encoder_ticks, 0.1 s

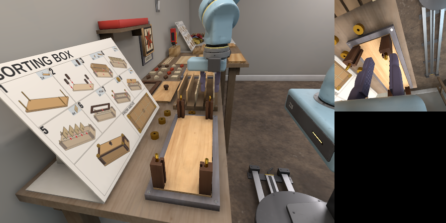R joints 14 27 25 130 -33 31 -60, 434 40 101, 0 0 -100, -99 12 0, 28. Torso joints 528. Base. Camera 443 574 297, 23 -86 -46, -97 -22 -7
2209,2359,2332,3531,1669,2404,1368,28,528,0,0,2048

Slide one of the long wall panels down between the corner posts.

2223,2351,2301,3506,1720,2432,1440,28,528,0,0,2048
